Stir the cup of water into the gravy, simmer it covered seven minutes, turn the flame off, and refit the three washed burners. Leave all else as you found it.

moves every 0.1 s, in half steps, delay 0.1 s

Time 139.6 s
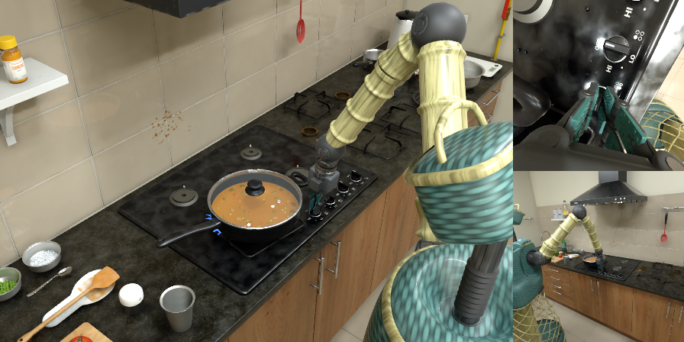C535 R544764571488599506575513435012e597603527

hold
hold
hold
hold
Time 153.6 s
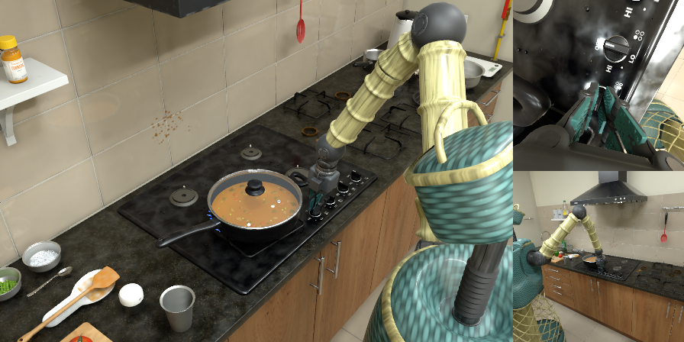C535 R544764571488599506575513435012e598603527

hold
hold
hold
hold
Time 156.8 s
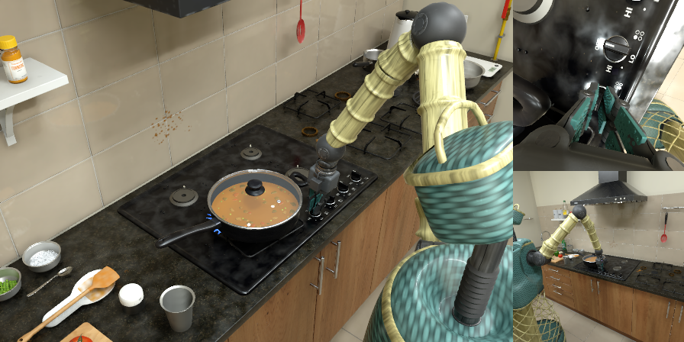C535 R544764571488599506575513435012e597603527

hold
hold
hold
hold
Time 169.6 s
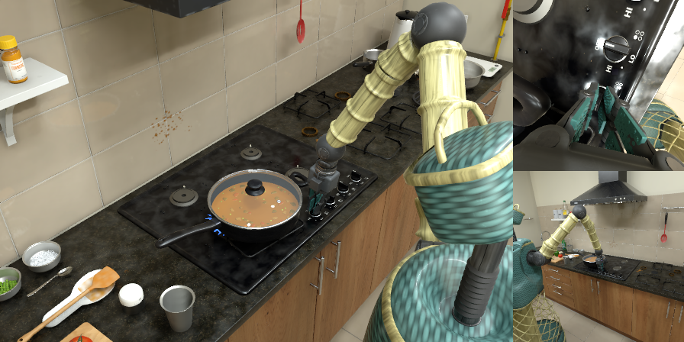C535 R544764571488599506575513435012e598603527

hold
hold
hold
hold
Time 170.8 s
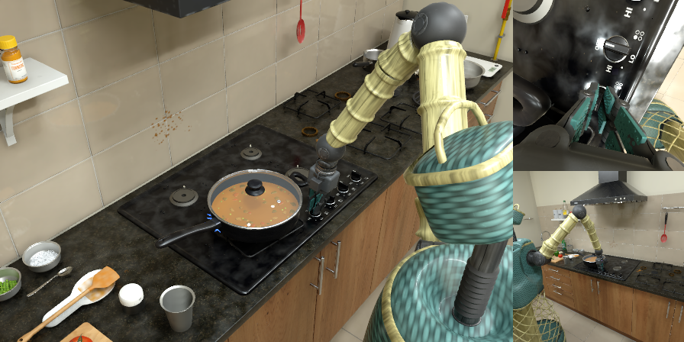C535 R544764571488599506575513435012e598603527

hold
hold
hold
hold
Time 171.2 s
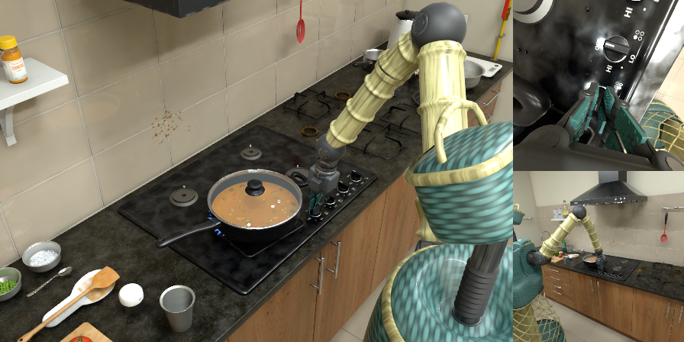C535 R544764571488599506575513435012e597603527

hold
hold
hold
hold
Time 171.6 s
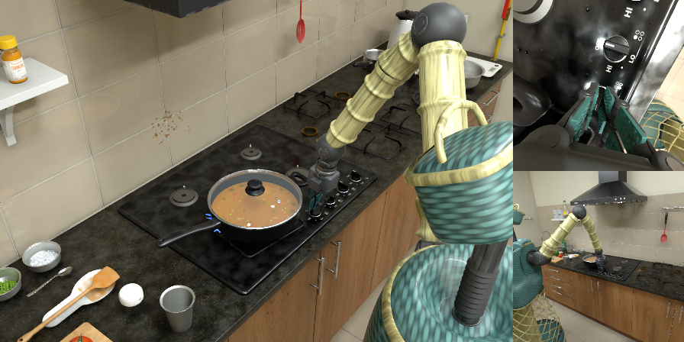C535 R544764571488599506575513435012e598603527

hold
hold
hold
hold
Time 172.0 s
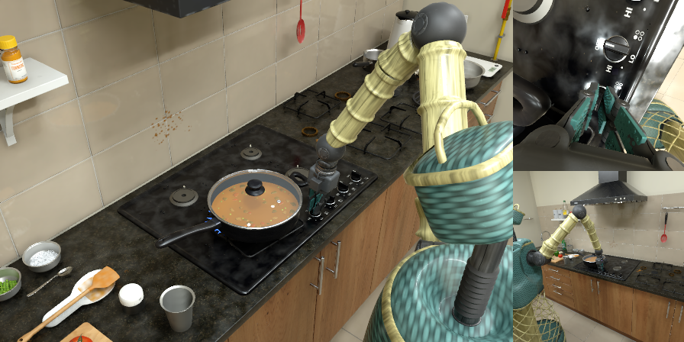C535 R544764571488599506575513435012e598603527

hold
hold
hold
hold
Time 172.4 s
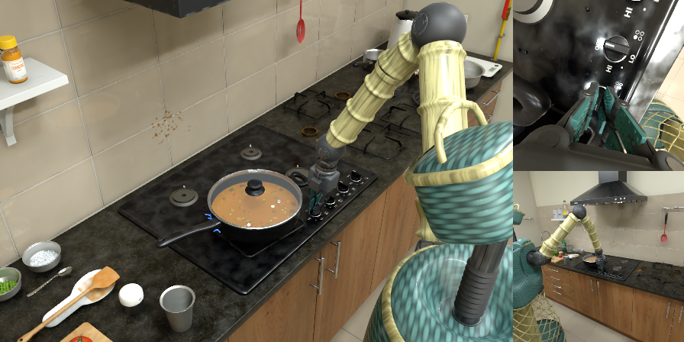C535 R544764571488599506575513435012e597603527

hold
hold
hold
hold
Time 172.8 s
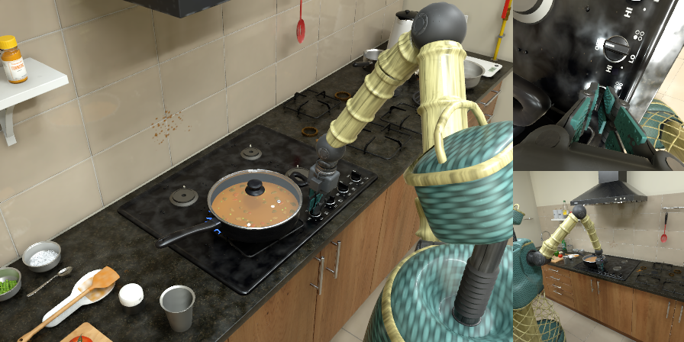C535 R544764571488599506575513435012e598603527

hold
hold
hold
hold
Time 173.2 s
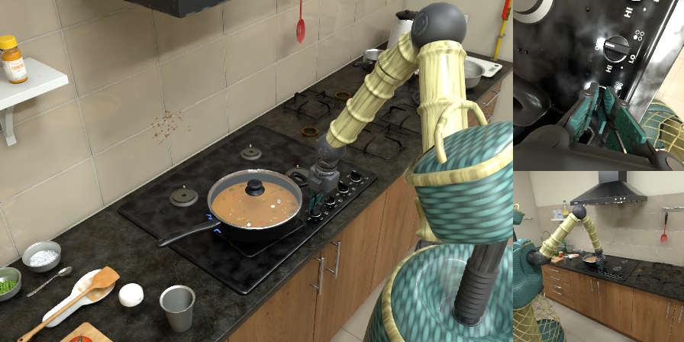C535 R544764571488599506575513435012e598603527

hold
hold
hold
hold
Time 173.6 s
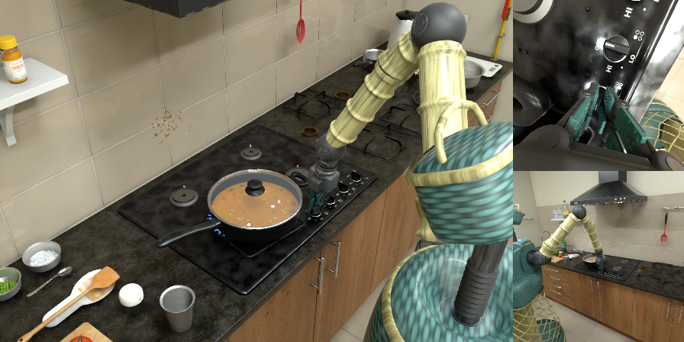C535 R544764571488599506575513435012e597603527

hold
hold
hold
hold
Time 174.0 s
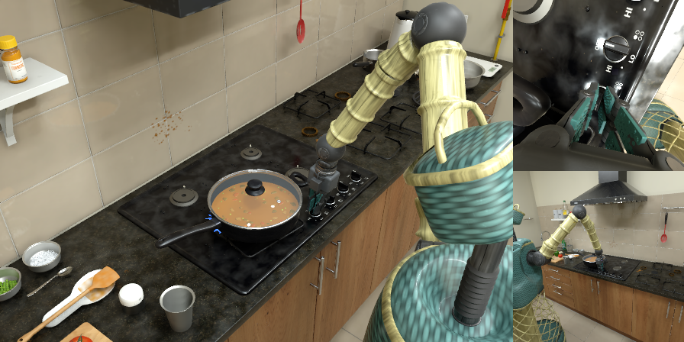C535 R544764571488599506575513435012e598603527

hold
hold
hold
hold
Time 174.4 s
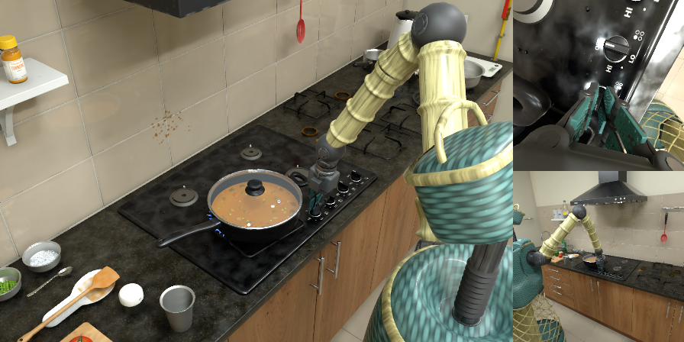C535 R544764571488599506575513435012e598603527

hold
hold
hold
hold
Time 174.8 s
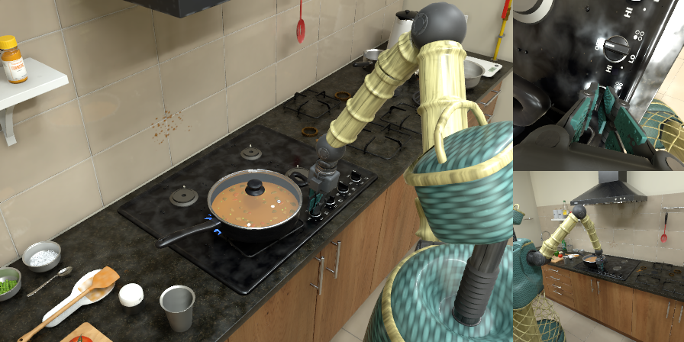C535 R544764571488599506575513435012e597603527

hold
hold
hold
hold
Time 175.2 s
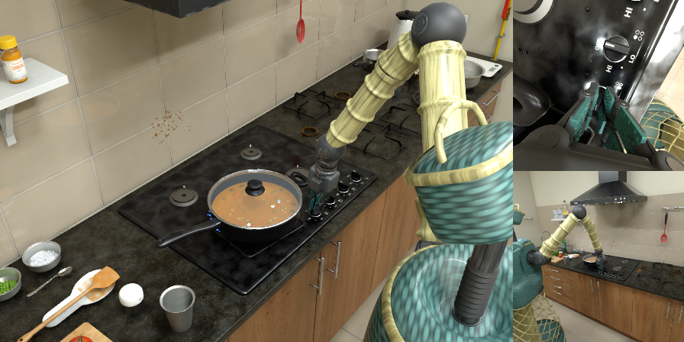C535 R544764571488599506575513435012e598603527

hold
hold
hold
hold
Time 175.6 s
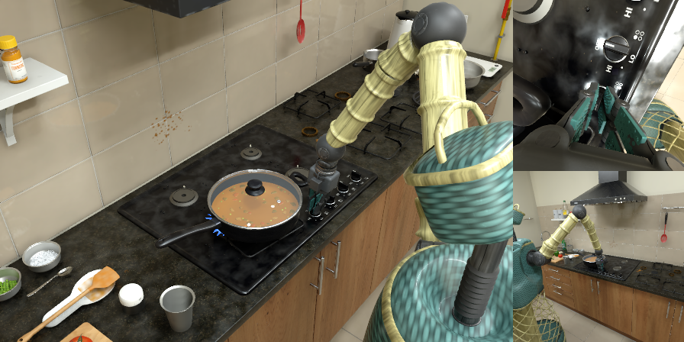C535 R544764571488599506575513435012e598603527

hold
hold
hold
hold
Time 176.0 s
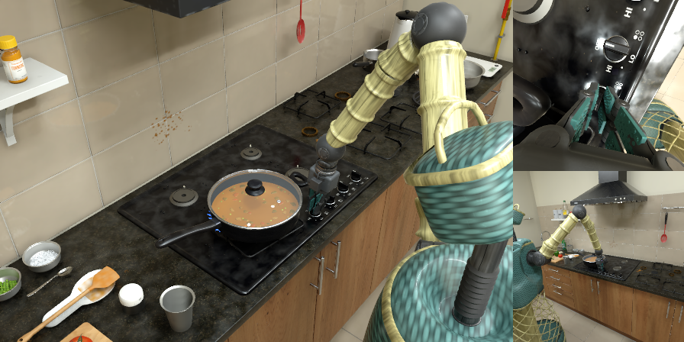C535 R544764571488599506575513435012e597603527

hold
hold
hold
hold
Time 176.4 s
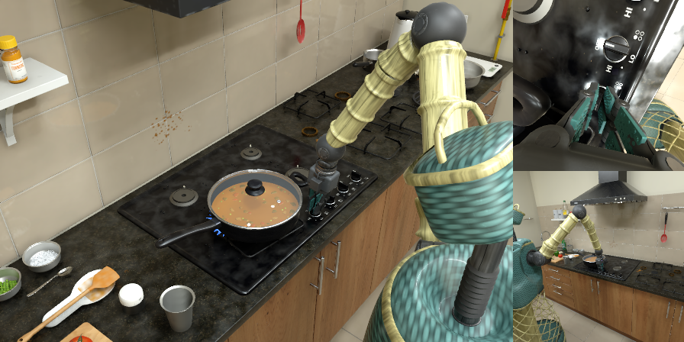C535 R544764571488599506575513435012e598603527

hold
hold
hold
hold
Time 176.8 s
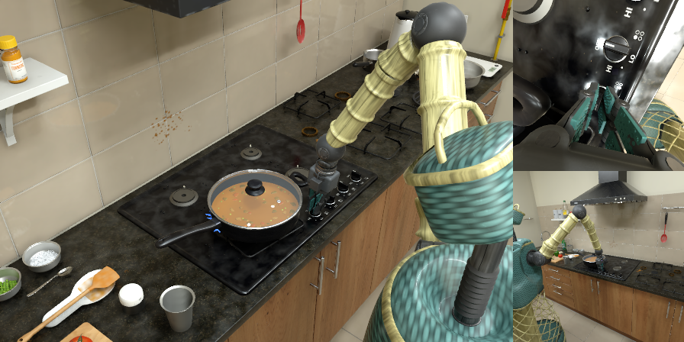C535 R544764571488599506575513435012e598603527

hold
hold
hold
hold
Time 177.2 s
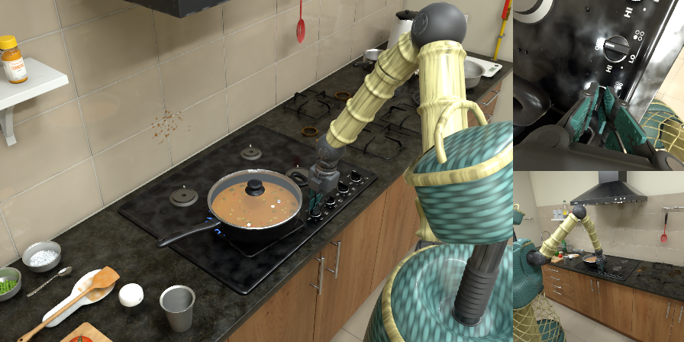C535 R544764571488599506575513435012e597603527

hold
hold
hold
hold
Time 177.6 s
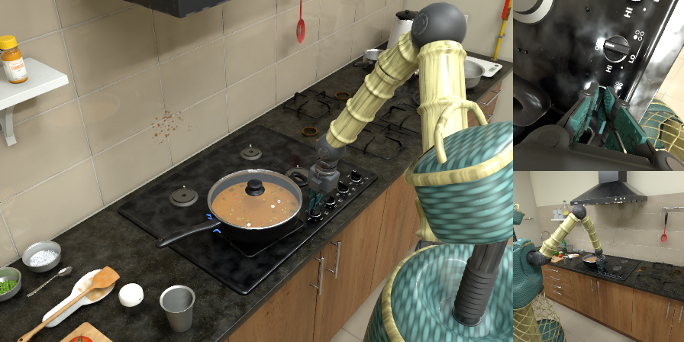C535 R544764571488599506575513435012e598603527

hold
hold
hold
hold
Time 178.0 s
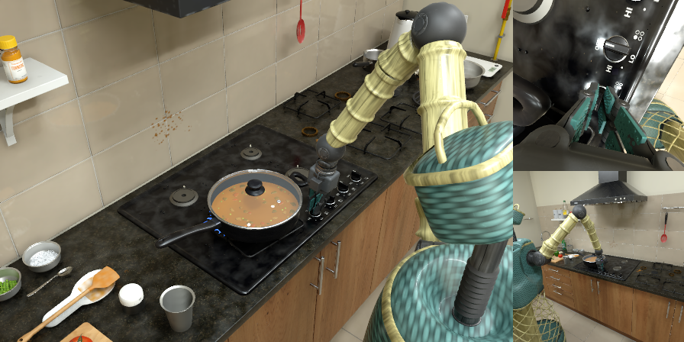C535 R544764571488599506575513435012e598603527

hold
hold
hold
hold
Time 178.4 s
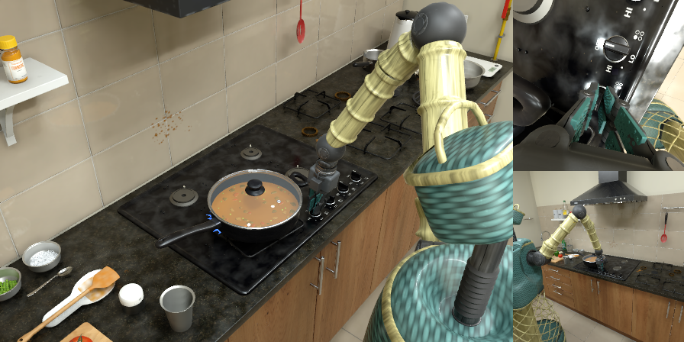C535 R544764571488599506575513435012e597603527

hold
hold
hold
hold
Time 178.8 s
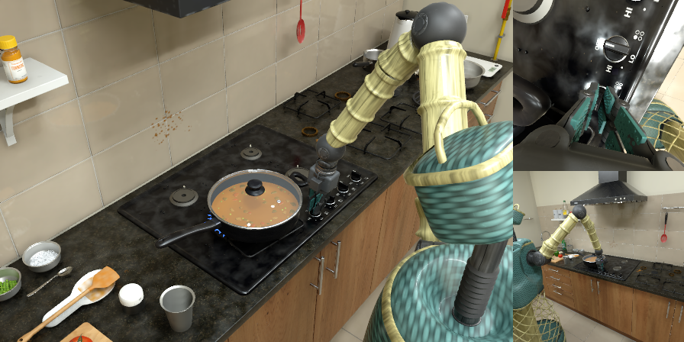C535 R544764571488599506575513435012e598603527

hold
hold
hold
hold
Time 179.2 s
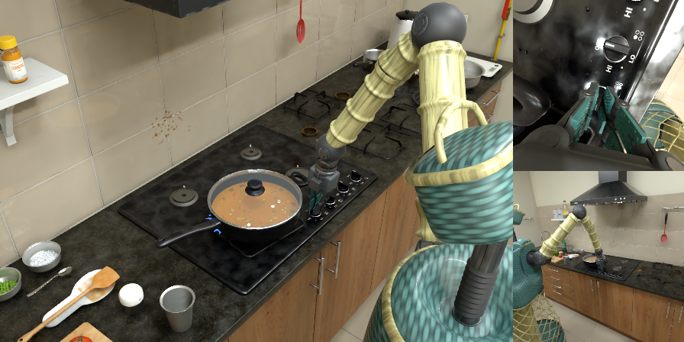C535 R544764571488599506575513435012e598603527

hold
hold
hold
hold
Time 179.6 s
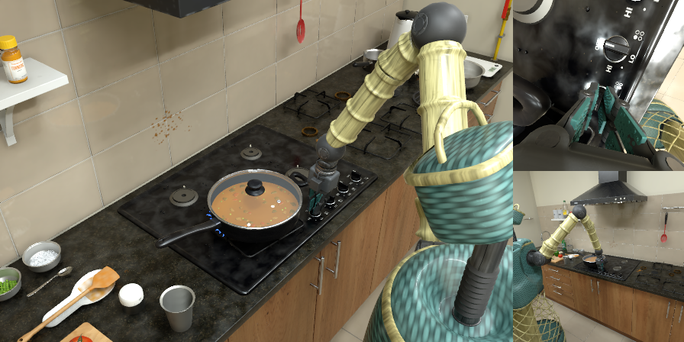C535 R544764571488599506575513435012e597603527

hold
hold
hold
hold
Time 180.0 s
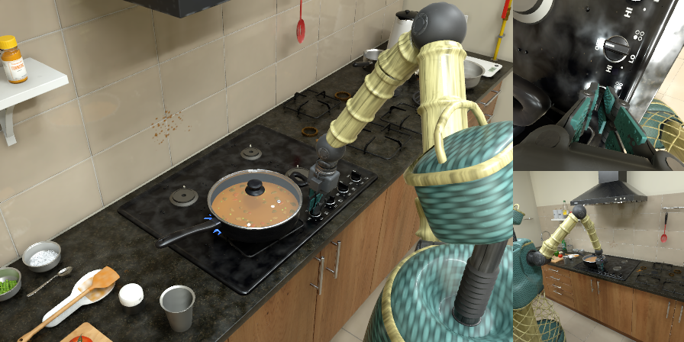C535 R544764571488599506575513435012e598603527

hold
hold
hold
hold
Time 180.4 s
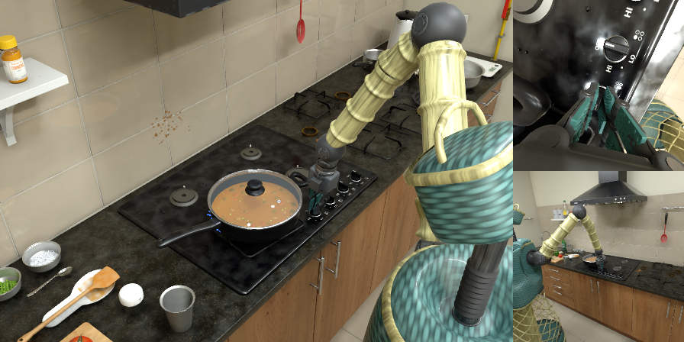C535 R544764571488599506575513435012e598603527

hold
hold
hold
hold
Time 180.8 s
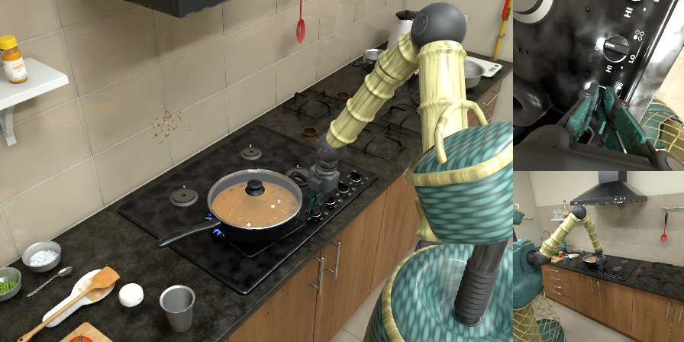C535 R544764571488599506575513435012e597603527

hold
hold
hold
hold
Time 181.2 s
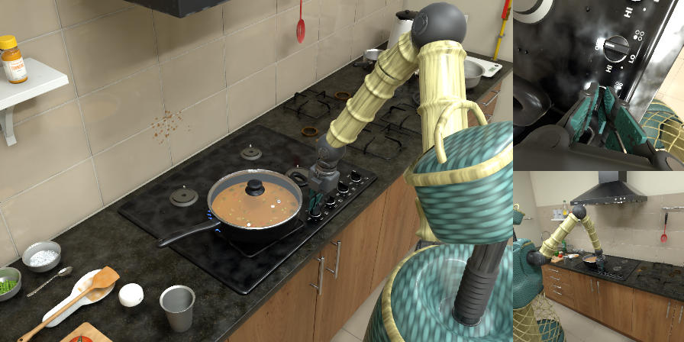C535 R544764571488599506575513435012e598603527

hold
hold
hold
hold
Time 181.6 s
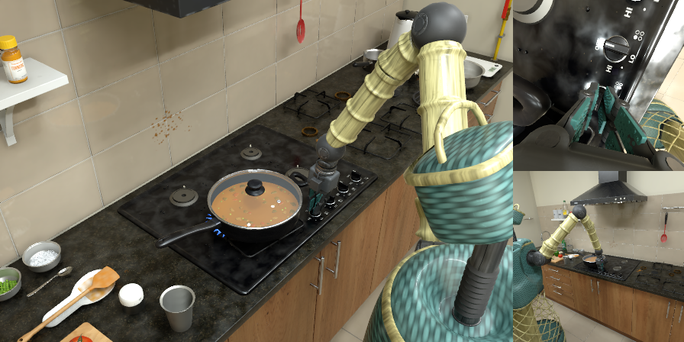C535 R544764571488599506575513435012e598603527

hold
hold
hold
hold
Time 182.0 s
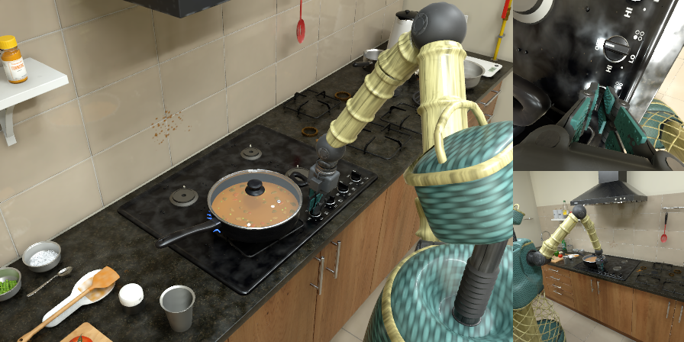C535 R544764571488599506575513435012e597603527

hold
hold
hold
hold
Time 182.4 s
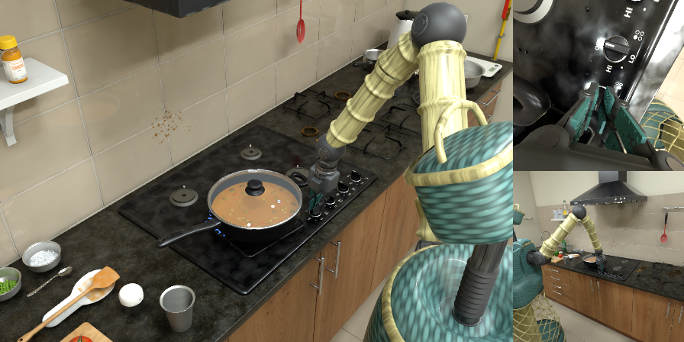C535 R544764571488599506575513435012e598603527

hold
hold
hold
hold
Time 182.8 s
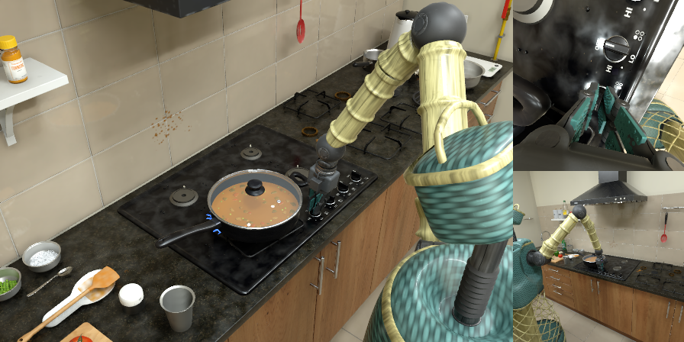C535 R544764571488599506575513435012e598603527

hold
hold
hold
hold
